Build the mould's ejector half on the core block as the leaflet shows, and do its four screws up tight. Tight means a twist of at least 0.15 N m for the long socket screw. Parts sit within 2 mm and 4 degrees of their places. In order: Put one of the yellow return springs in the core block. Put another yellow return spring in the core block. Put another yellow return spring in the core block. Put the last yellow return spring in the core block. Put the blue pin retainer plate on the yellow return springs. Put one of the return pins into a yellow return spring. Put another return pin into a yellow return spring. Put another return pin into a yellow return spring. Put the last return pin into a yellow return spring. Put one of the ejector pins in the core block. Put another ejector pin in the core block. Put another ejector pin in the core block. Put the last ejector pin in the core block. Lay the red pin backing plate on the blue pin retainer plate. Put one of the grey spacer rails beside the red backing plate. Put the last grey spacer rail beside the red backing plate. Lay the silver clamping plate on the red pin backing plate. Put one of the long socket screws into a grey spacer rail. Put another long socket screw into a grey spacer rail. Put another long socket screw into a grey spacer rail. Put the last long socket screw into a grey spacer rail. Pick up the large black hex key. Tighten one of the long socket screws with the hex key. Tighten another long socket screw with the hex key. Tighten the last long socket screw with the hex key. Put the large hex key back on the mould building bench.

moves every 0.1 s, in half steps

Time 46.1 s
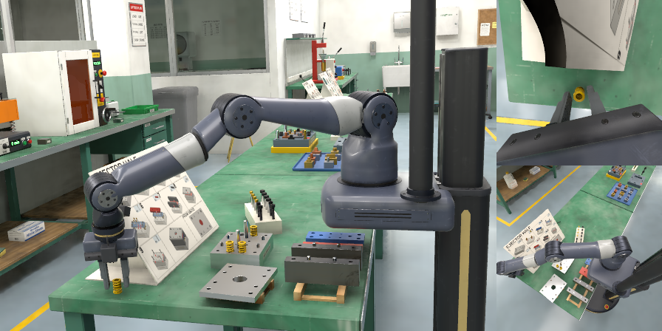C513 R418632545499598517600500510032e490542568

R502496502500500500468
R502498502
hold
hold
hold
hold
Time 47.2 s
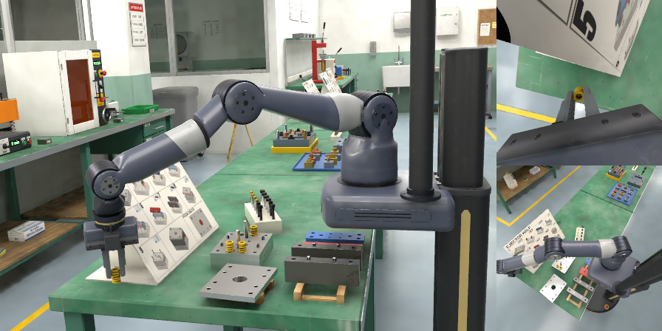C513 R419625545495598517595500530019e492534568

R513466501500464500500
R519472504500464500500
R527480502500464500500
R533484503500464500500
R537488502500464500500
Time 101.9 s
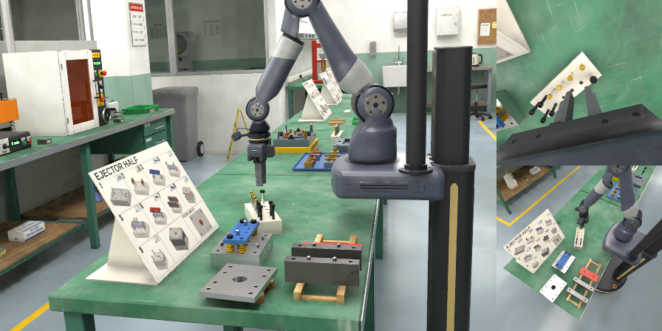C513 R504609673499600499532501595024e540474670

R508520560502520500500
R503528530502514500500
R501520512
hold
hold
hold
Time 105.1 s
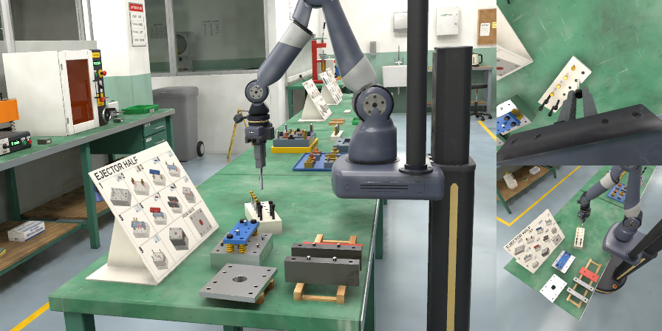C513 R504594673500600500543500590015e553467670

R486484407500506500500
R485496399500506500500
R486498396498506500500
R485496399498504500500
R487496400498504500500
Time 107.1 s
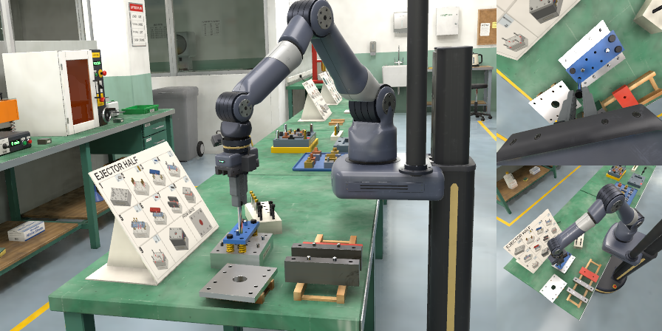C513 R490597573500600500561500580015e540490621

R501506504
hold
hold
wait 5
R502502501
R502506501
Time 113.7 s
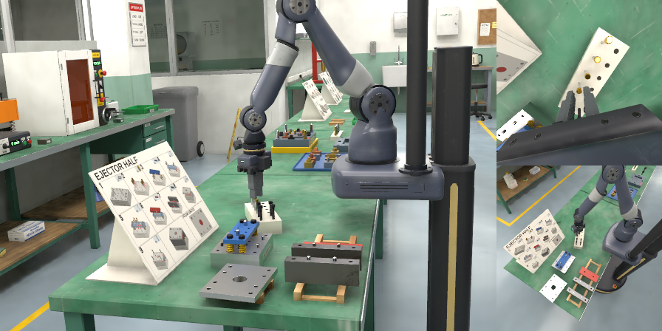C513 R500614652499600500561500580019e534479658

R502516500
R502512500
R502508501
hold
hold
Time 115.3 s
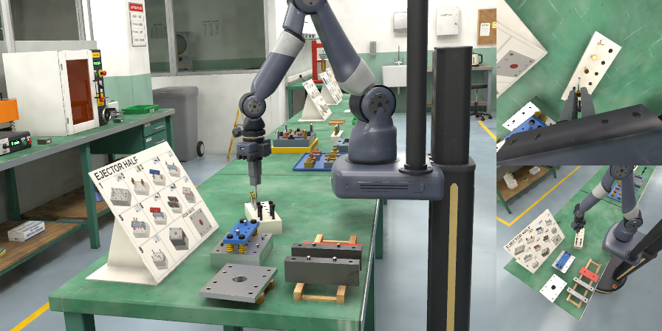C513 R500604652499600500561500580010e544471660

R488434439
R480464414
R477484401
R478494396
R477494392
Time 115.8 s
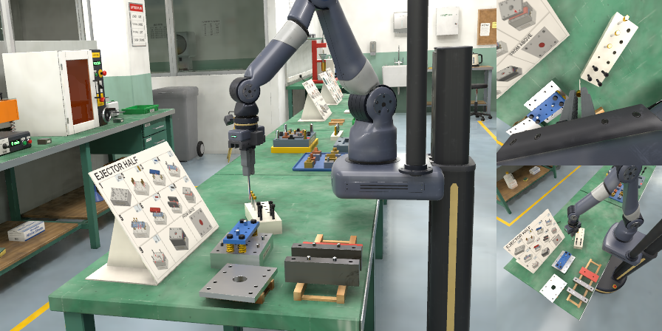C513 R495591628500600501561500580010e548471650

R477494392
R475496395
R475494395
R478496396
R479506402498502500500
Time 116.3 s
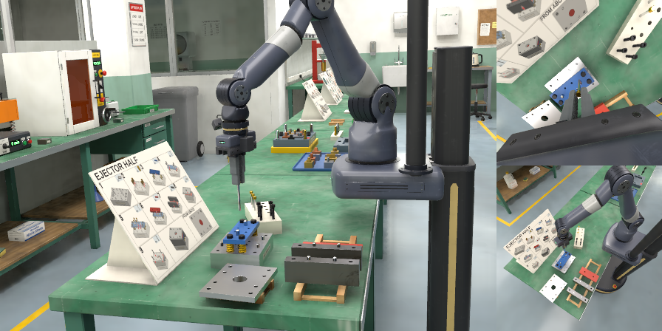C513 R489590602500600500561500580010e543479636

R482520416
R491534451
R498540484
R500526500
hold
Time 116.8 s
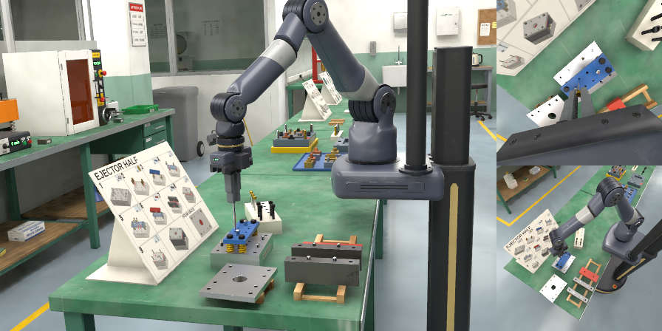C513 R486598587500600500561500579010e538487627

hold
hold
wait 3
R503502503
R503504503
R502506501
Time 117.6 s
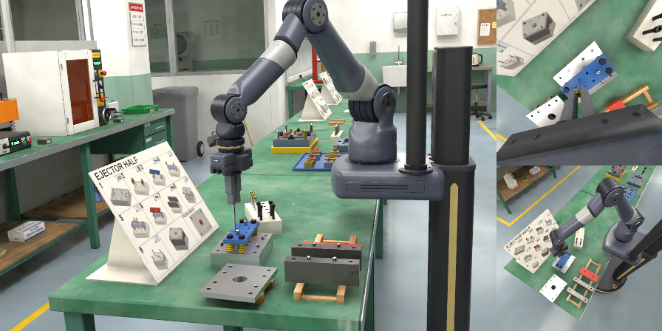C513 R486599587500600500561500579010e537487627

R502506501
R502506501
R502504501
hold
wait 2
R500518502
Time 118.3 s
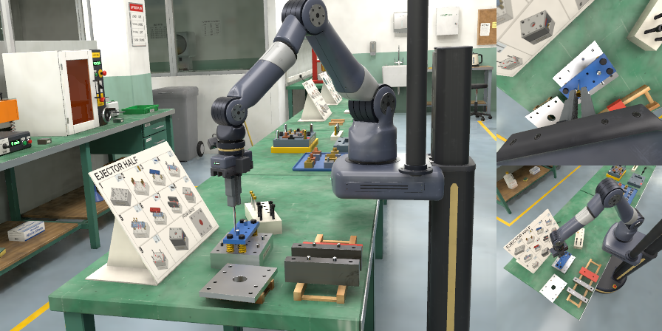C513 R486600587500600500561500579010e537487627

R502536501
R502548501
R502550501
R502548501
R500542502
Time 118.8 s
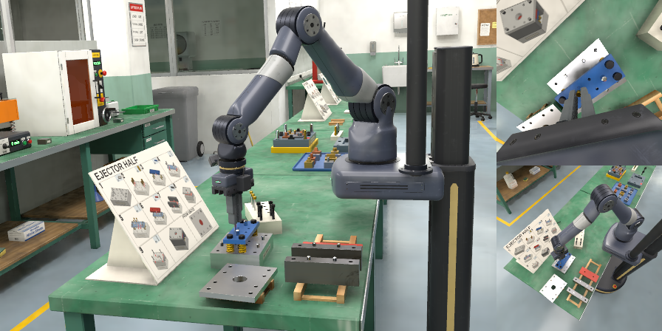C513 R486613587500600500561500579010e533494624

R502530501
R502516501
hold
hold
hold
R502498501500500500515
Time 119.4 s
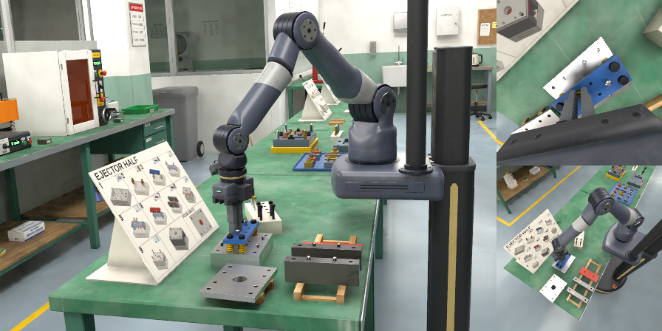C513 R486617587500600500561501579010e531497622

R502498501500500500508
hold
hold
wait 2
R501474504
R503452512500500500505
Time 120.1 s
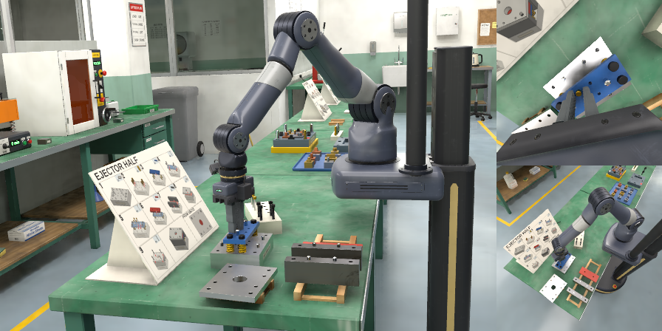C513 R486615587500600500561500579018e532495623

R509452545
R515468581
R520484602500500500497
R522494610
R522498610
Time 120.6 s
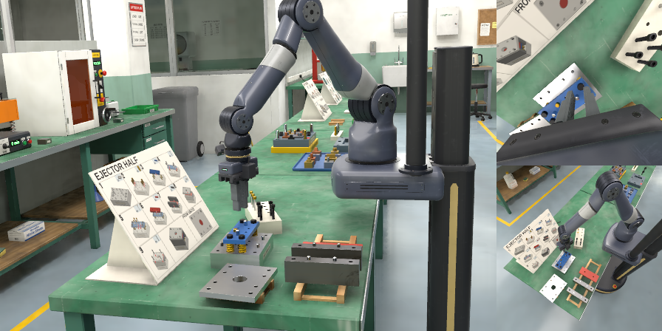C513 R489608605499600500561501579020e535484636

R520500610
R522500610
R522500610
R522498610
R522498610
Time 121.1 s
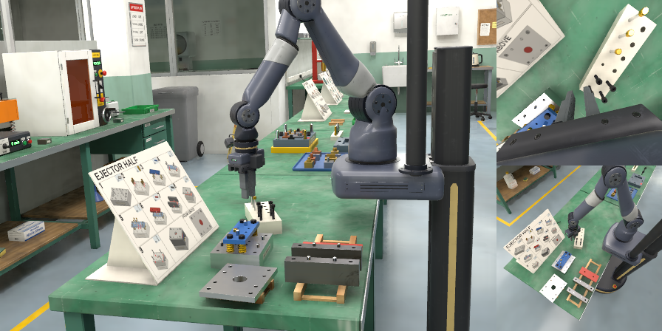C513 R495608638499600499561501579020e536478651

R522500610
R517506601
R513520571
R509530539
R504522516
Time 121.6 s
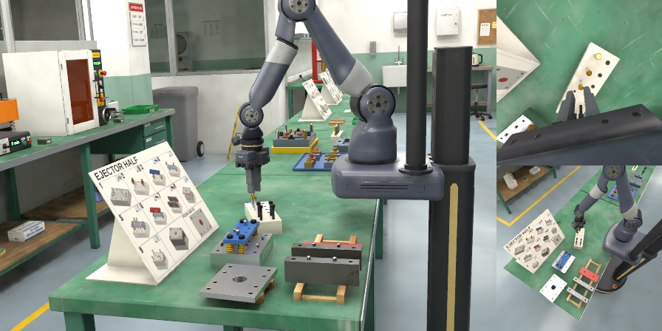C513 R499612660499600500561501579020e535478663

hold
hold
hold
hold
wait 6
R502508500
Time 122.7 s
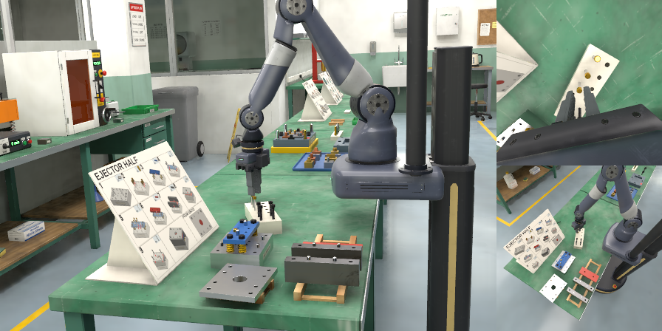C513 R499613661499600500561500579020e534478663

R502516500
R500518500
R500514502
hold
R502500501
R502500501500500500480
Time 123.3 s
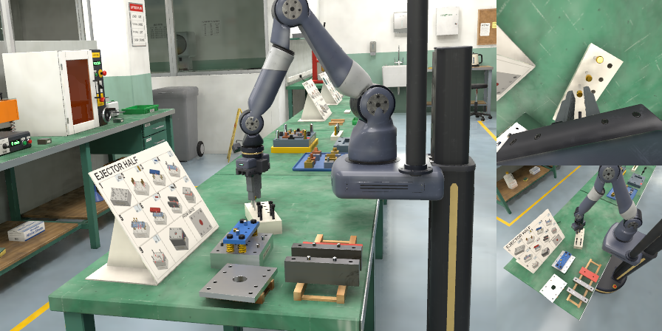C513 R499617660499600500561500579020e531481663

hold
hold
hold
hold
hold
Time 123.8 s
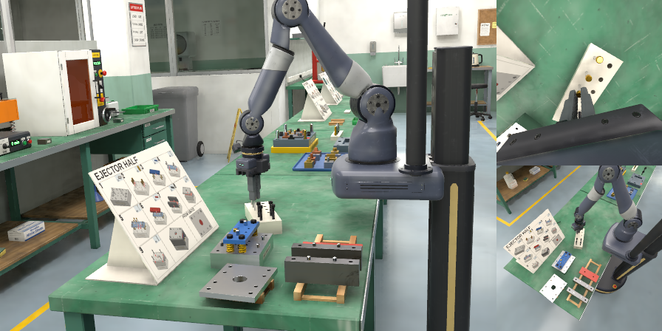C513 R499617660499600500561500579010e530481663

R502476500
R502452500
R500428502
R500414498
R500412482
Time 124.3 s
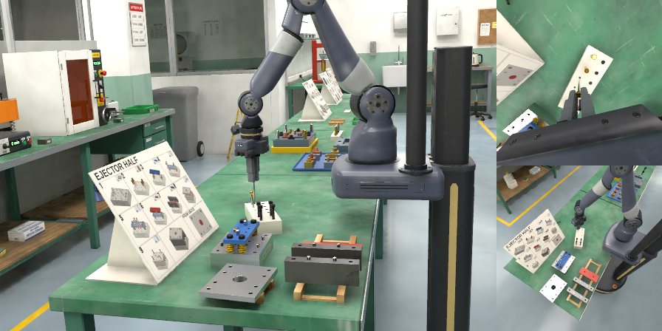C513 R498601660499600500561500579010e542472664

R498424457
R496456431
R494482411
R494494403
R493494401498498500500
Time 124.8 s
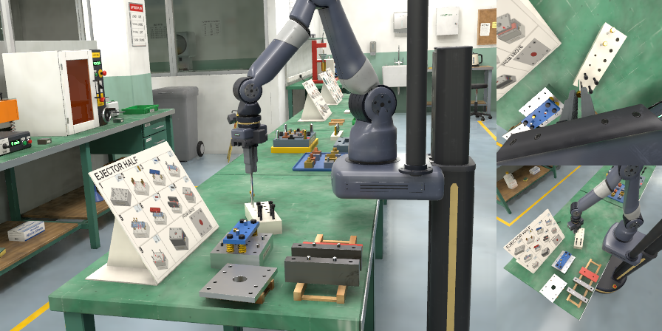C513 R497592638500600501561500579010e549469656

R493494401
R493494401
R493496401
R493494401
R493494401
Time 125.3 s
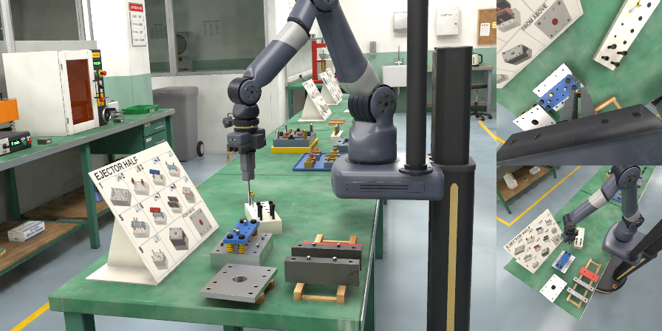C513 R495591613500600500561500579010e547473643

R494496403
R496510413
R497526427
R499536459
R500536490
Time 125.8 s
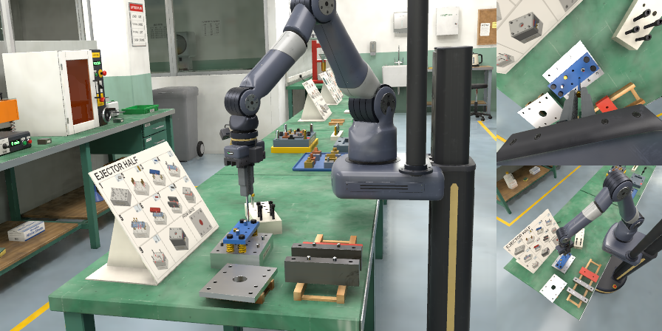C513 R494595592500600500561500580010e543480631

R500522502
hold
hold
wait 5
R502502501
R503506503
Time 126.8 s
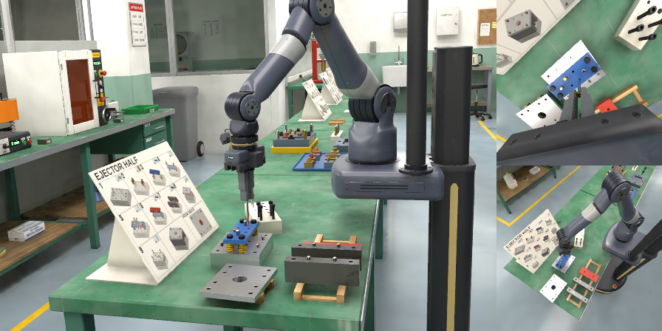C513 R494598592500600500561501580010e542482630

R503506503
R500506502
R500506502
R502504501
hold
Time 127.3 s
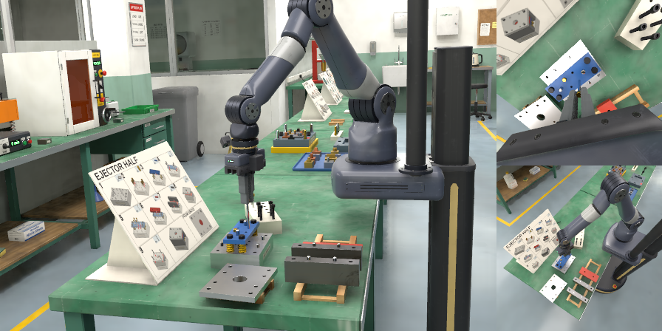C513 R494600592500600500561500580010e541483630

hold
hold
R500516502
R500536502
R500548502
R502552501
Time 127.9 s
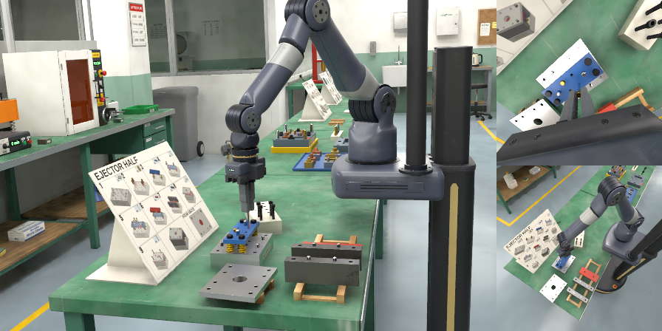C513 R494607592500600500561500580010e538486627

R502550501
R502542501
R502528501
R502516501
hold
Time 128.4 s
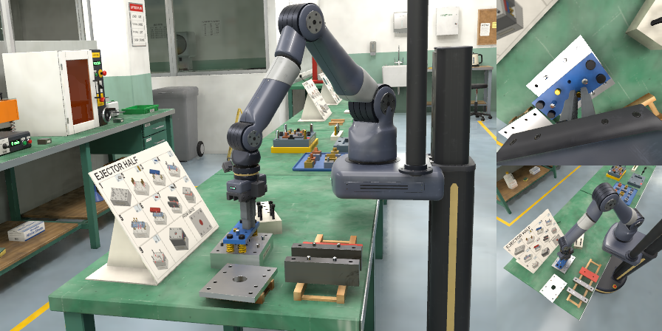C513 R494617592499600500561501579010e534492624

hold
hold
R500500502500500500514
R500500502500500500508
hold
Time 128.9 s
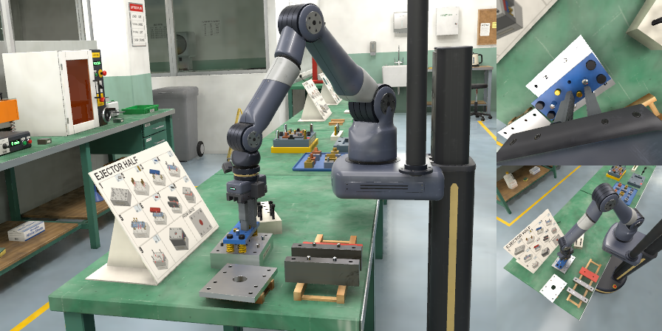C513 R494618592499600500561501580018e534492624

R502500501
hold
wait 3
R500478502500498500505
R502456508500494500500
R502452536500484500500
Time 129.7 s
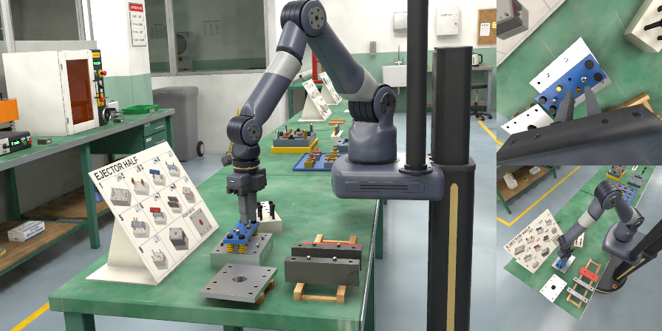C513 R494613592499600500559500581023e536489626

R503464567500474500497
R504480589500470500500
R507494599500468500500
R505498601500470500500
R506498603502470500500
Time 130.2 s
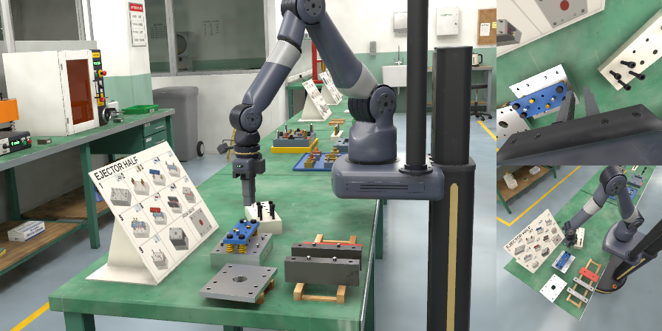C513 R495608618499600499533501595020e538481639

R506500603502470500500
R506500603500470500500
R508500603500470500500
R508498603502470500500
R506498603502470500500
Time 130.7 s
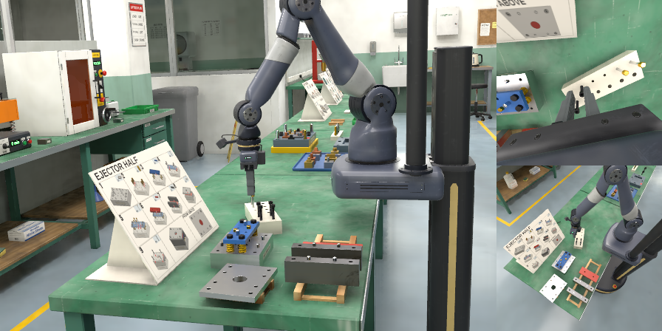C513 R496609644500600500507501600020e537477654

R505500601500470500500
R507504599500470500500
R505508591502472500500
R504520561502476500500
R503528530500482500500
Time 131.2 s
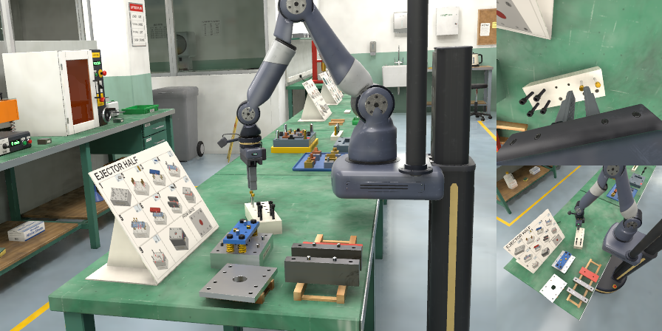C513 R497611668500600499481501598020e535477668

R502518510
hold
hold
hold
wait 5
R500508502
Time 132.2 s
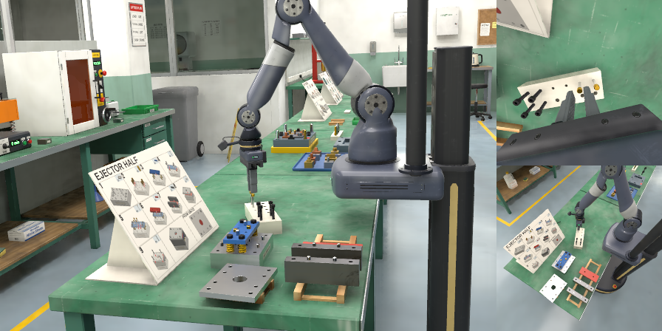C513 R497614669500600499477501597020e533479669

R502514501
R502516501
R502514501
hold
hold
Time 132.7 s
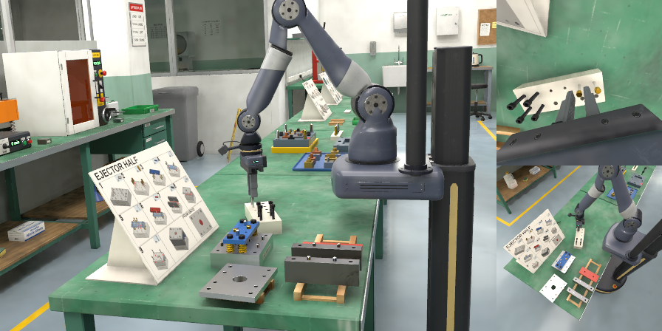C513 R497617669500600499477501597020e530481669

R502498500500500500480
hold
hold
hold
hold
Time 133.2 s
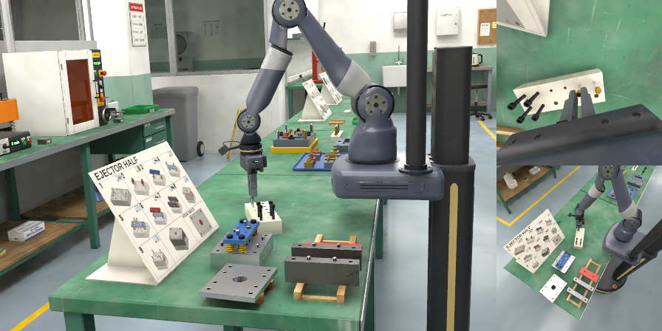C513 R497617669500600499477501597009e530481669

hold
R502476501
R500450502
R500422500500498500500
R501406496500494500500
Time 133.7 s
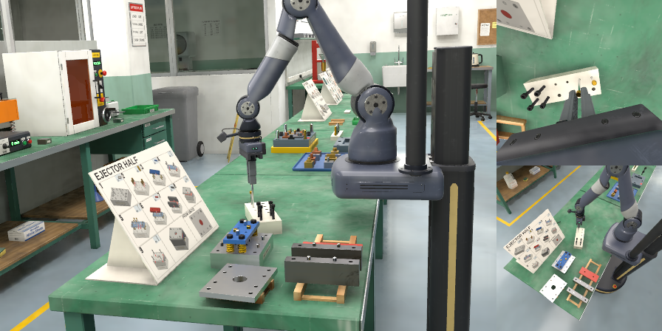C513 R497604669500600499476500597010e538475669

R498412472500492500500
R493432444500490500500
R489462418500488500500
R485484403500490500500
R486496395500490500500
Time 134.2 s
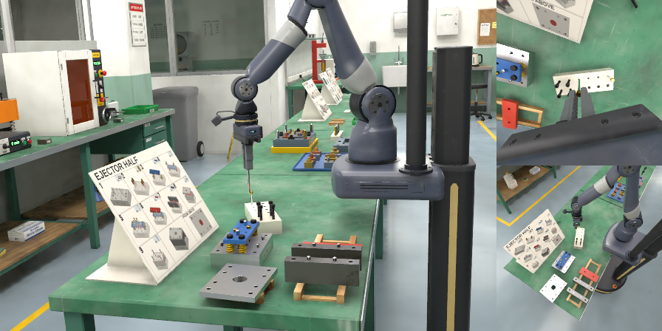C513 R495592649500600500467500594010e549469661

R485496393498490500500
R486494395498490500500
R486496396498490500500
R486496395498490500500
R486496396500490500500
